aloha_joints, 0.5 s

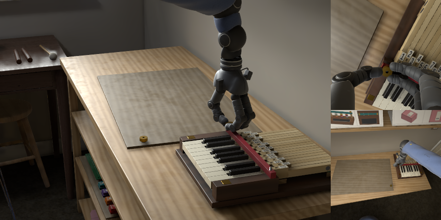R joints 114 51 -135 83 -66 17 -168, 823 -565 76, 0 0 -100, 32 -95 0, 12, tips 0 -18 158, 15 18 159, -15 14 160. Torso joints 678. Base. Camera 174 -1884 714, 30 88 -37, 94 -33 -1
[1.990, 0.886, -2.359, 1.452, -1.147, 0.304, -2.936, 0.08, 0.000, -0.018, 0.158, 0.015, 0.018, 0.159, -0.015, 0.014, 0.160, 0.678, 0.000, 0.000, 0.000]

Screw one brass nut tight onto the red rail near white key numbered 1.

[1.913, 0.922, -2.212, 1.431, -1.235, 0.247, -2.250, 0.00, 0.000, -0.006, 0.151, 0.015, 0.007, 0.154, -0.015, 0.005, 0.155, 0.678, 0.000, 0.000, 0.000]
